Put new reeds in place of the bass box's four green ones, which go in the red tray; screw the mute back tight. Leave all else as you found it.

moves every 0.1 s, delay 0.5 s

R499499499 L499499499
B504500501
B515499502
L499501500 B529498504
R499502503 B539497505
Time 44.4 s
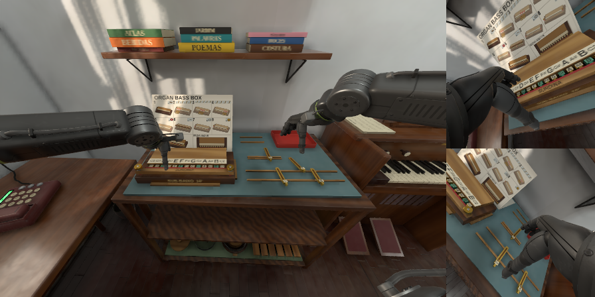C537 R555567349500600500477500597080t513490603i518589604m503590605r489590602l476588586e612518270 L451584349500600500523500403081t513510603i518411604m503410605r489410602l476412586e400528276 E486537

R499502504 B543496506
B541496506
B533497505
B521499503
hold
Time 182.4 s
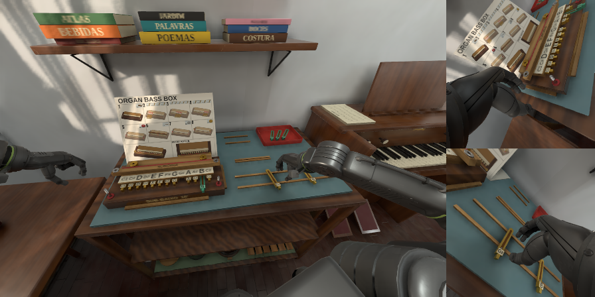C540 R555606340499600505476495597033t512516605i520563606m505562606r492534555l482533550e620567269 L383592326500600500450500413032t512483604i520438605m505439605r492466555l482468550e376546234 E476540

hold
hold
hold
R501500499
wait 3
R499509499
R499519499
R499529499e500500502
R499532499e500498504
R499530498e500494506
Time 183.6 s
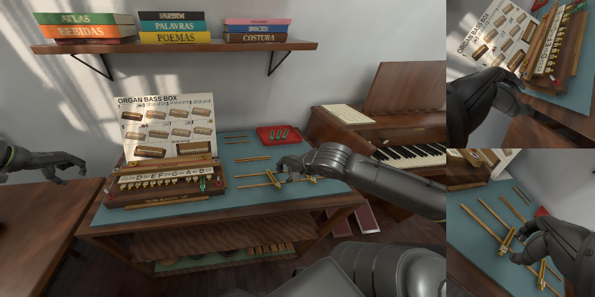C540 R555606339499600504476496597033t512516605i520563606m505562606r492534555l482533550e621567267 L383592326500600500450500413032t512483604i520438605m505439605r492466555l482468550e376546233 E476540

R500524498500499500500t501503500i500495500m500496500e500490507
R500514499t501509500i500493500m500494500e500492506
R500506499500500500500t500510500i500493500m500494500
Rt500505500i500493500m500494500
Rt500501499i500496499m500499499
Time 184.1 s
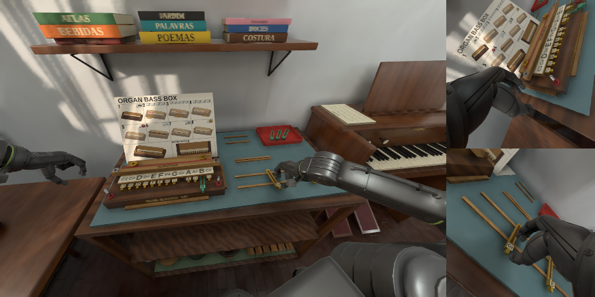C540 R555613339499600503476496597033t512516605i520563606m505562606r492534555l482533550e621567268 L383592326500600500450500413032t512483604i520438605m505439605r492466555l482468550e376546233 E476540

Rt501508497i499493498m500497498r500500499l500500499
Rt502516495i499491497m500494497r500500497l501500498
Rt502519494i499490497m500492497
R501502499l501500498
R501496499r500500498l501500498
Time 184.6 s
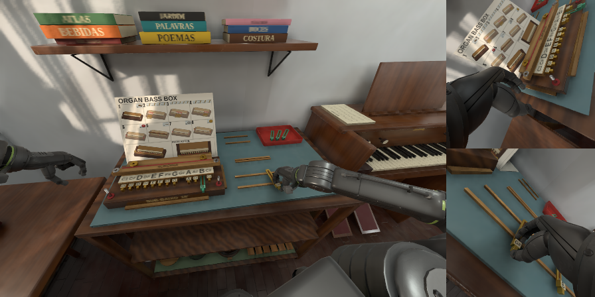C540 R555620339499600505475495597022t512522605i520558606m505556606r492534555l482533550e621564270 L383592326500600500450500413032t512483604i520438605m505439605r492466555l482468550e376546234 E476540

R501489499r500500498
R501478499m499492497r500500498l500500498
R500471498
R500471498r500500498l500500498
R500477499
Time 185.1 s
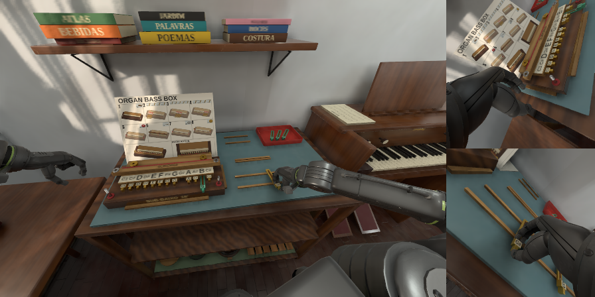C540 R555620339499600504475495597019t513523604i520555605m506555605r492534553l483533548e621564270 L383592326500600500450500413032t512483604i520438605m505439605r492466555l482468550e376546234 E476540

R500487499
R500494499r500501499l500501499
R500498499
hold
hold
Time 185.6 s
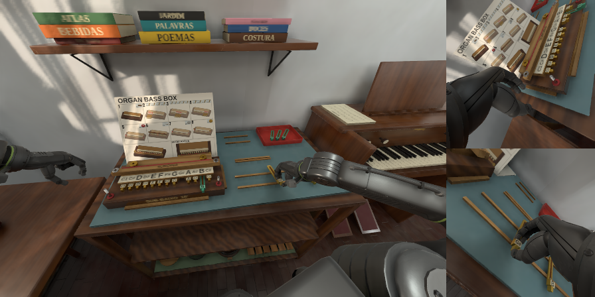C540 R555612338499600503475496597019t513524604i520556605m505555605r492533550l482533545e621564268 L383592326500600500450500413032t512483604i520438605m505439605r492466555l482468550e376546233 E476540

Rr500501499l500501499
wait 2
R493496506501499500500
R484492514502498500500t501516495r499501499l500501500
R470485526502496501500
R458481534503495501500
R442478535503494501500
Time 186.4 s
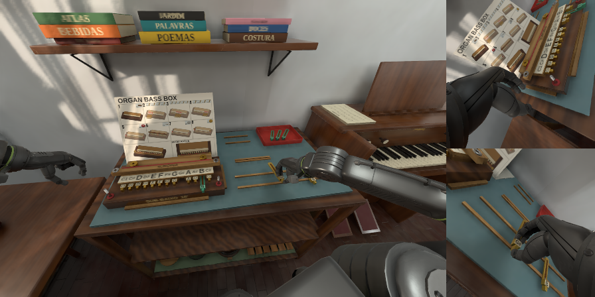C540 R555609338499600503475497597019t513524604i520556605m505555605r492535548l482534543e621564268 L383592326500600500450500413032t512483604i520438605m505439605r492466555l482468550e376546233 E476540

R430478528504495501500
R420482510504497501500e449469573
R416487492e442467567
R417493474503501501500
R420497463502502501500e423471554
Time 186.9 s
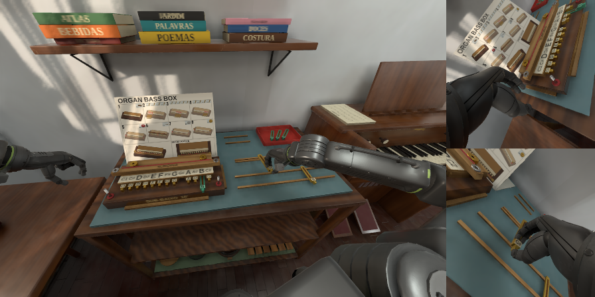C540 R543604348498600505471494595019t512524604i520555605m505555605r491536547l482535543e618559282 L383592326500600500450500413032t512483604i520438605m505439605r492466555l482468550e375546233 E476540

R423501452501503501500e411460545
R427502447500503501500e398446531
R432504443500504500500e388441514
R437505443499504500500e386444495
R445508449498505500500e395455481
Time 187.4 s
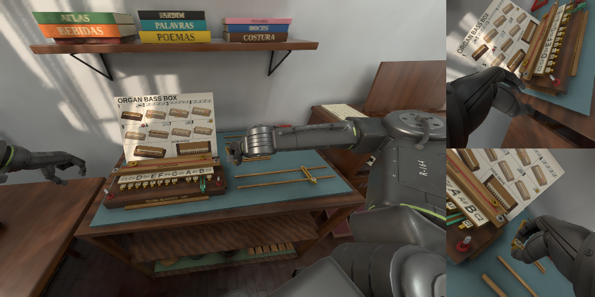C540 R508598349498600509468490594019t512524604i520555605m505555605r491536547l482536543e595546313 L383592326500600500450500413032t512483604i520438605m505439605r492466555l482468550e376546233 E476540

R455512458497507500500e411468473
R468516471497509500500e434488479
R480518483496509500500e457503489
R490512492497507500500e478508498
R497506497e491506501
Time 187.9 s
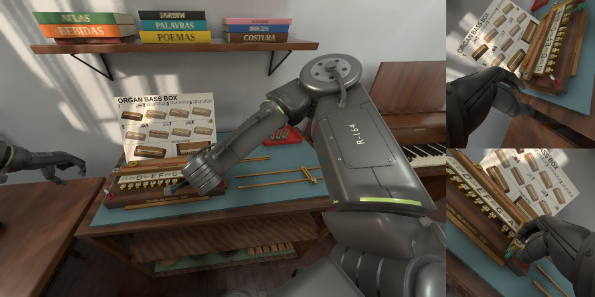C540 R477600325498600509474490596019t512524604i520555605m505555605r491536547l482536543e550524325 L383592326500600500450500413032t512483604i520438605m505439605r492466555l482468550e376546233 E476540

hold
hold
hold
hold
hold
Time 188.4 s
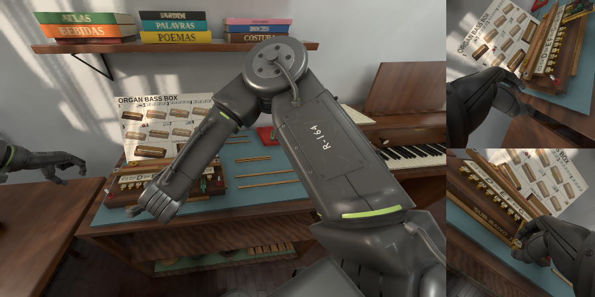C540 R465607316500600505486495599019t512524604i520555605m505555605r491536547l482536543e522518318 L383592326500600500450500413032t512483604i520438605m505439605r492466555l482468550e376546233 E476540

hold
hold
R502499500
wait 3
R502505500499500500500
R502511500497500500500t502516495i499493498m500491496
R501513501496500500500
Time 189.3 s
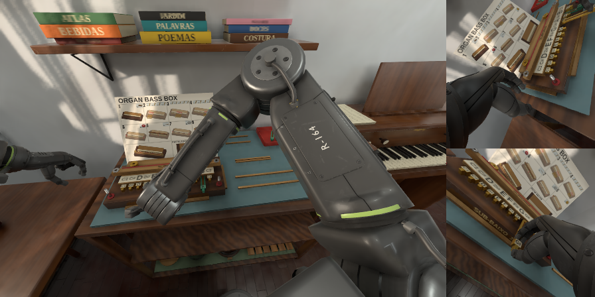C540 R465607316500600505486495599019t512524604i520555605m505555605r491536547l482536543e522519318 L383592326500600500450500413032t512483604i520438605m505439605r492466555l482468550e376546233 E476540

R500510504495500500500
R500506510
R499502516499500500500
R498501524502500500500
R496501530503500500500e503503502
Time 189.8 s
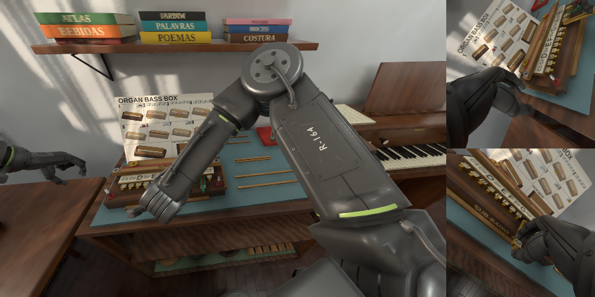C540 R465609316500600502486498599019t512524604i520556605m506555605r491536547l482536543e522520319 L383592326500600500450500413032t512483604i520438605m505439605r492466555l482468550e376546233 E476540

R497501531503500500500
R497501527503500501500t501513497i499495499m499493498
R499500517t500504499i500498500m500498499
Rt500499500i500501500m500501500
Rt500499500i500501500m500501500
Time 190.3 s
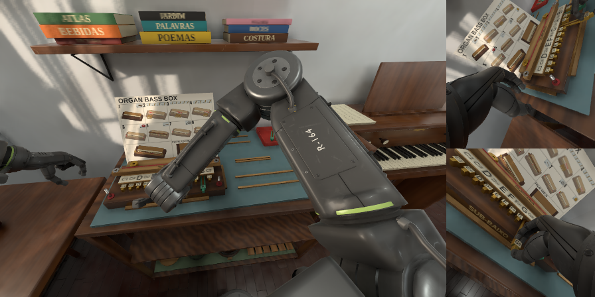C540 R464612321500600500486500599019t513523604i520555605m506555604r491536547l482536543e524523321 L383592326500600500450500413032t512483604i520438605m505439605r492466555l482468550e376546233 E476540

R501499499501499500500t500499500i500502500m500502500
R500498498505494501500t500498500i500503500m500502500
R499497497511487502500t500495500i500505500m500504500r500499501l500499501
R499496495518482505500t500496500m500504500r500498503l501498502
R499495494522478507500r500499505l501497503
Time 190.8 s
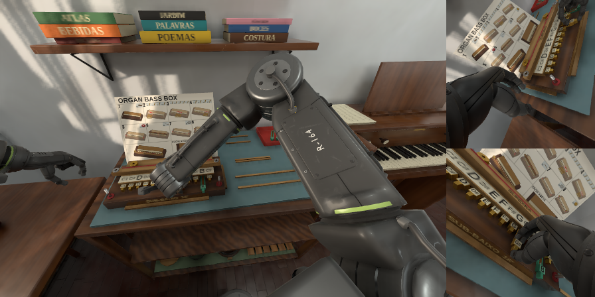C540 R463612331500600503486497599022t513522604i520556605m506556605r491536547l482536543e525524322 L383592326500600500450500413032t512483604i520438605m505439605r492466555l482468550e376546233 E476540

R500496494523477509500l501499504e504511506
R500497496521479510500r500500502e512522513
R500499501516484509500r500500502l500500502e517525515
R500499507511489507500
R499500514506494504500r500500502l500500501
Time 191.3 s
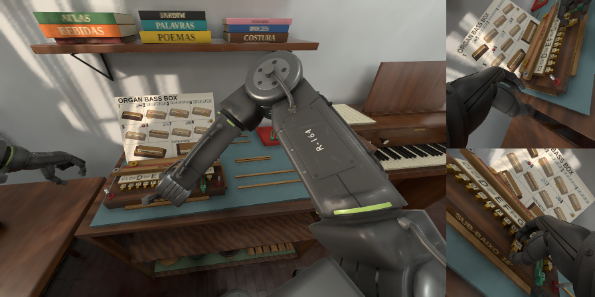C540 R462611331495598518471481594031t512517604i520561605m506561605r491534549l482534544e525523322 L383592326500600500450500413032t512483604i520438605m505439605r492466555l482468550e376546233 E476540

R499501517l500500501
R499501516r500500502l500500501
R499500513l500500501
R500499509l501500501
R500499505
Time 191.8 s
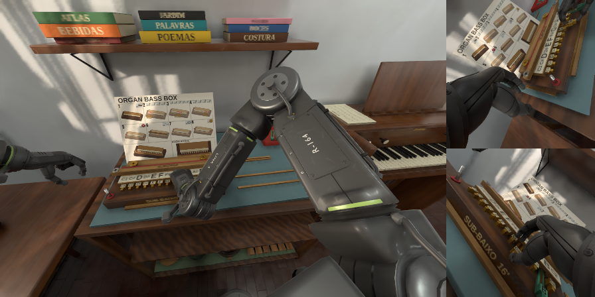C540 R460610332476589539452454575032t512516604i520562605m506562605r491534553l482533548e529530326 L383592326500600500450500413032t512483604i520438605m505439605r492466555l482468550e376546233 E476540

R501499502
hold
hold
R503495494499501500500
R505490489496503498500
